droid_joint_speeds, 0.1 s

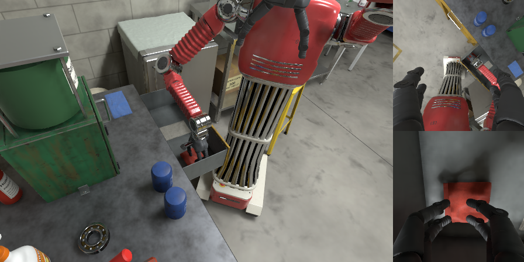R joints 24 43 -55 102 -137 81 -2, 378 -242 727, 0 0 -100, -64 -77 0, 30, tips 18 -23 147, 18 23 147, -18 23 147, -18 -23 147. L joints 125 -6 -80 51 -66 114 -25, 465 -76 1390, 0 0 -100, 0 -100 0, 126, tips 18 74 147, 18 -74 147, -18 -74 147, -18 74 147. Torso joints 519. Camera 1027 -123 1654, -65 -13 -75, -27 96 7

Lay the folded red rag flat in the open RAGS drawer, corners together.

[0.03, -0.06, -0.04, -0.08, -0.06, 0.00, -0.04, 0.76, 0.000, 0.000, 0.000, 0.000, 0.000, 0.000, 0.000, 0.000, 0.000, 0.000, 0.000, 0.000, 0.00, 0.00, 0.00, 0.00, 0.00, 0.00, 0.00, 0.00, 0.000, 0.000, 0.000, 0.000, 0.000, 0.000, 0.000, 0.000, 0.000, 0.000, 0.000, 0.000, 0.000]
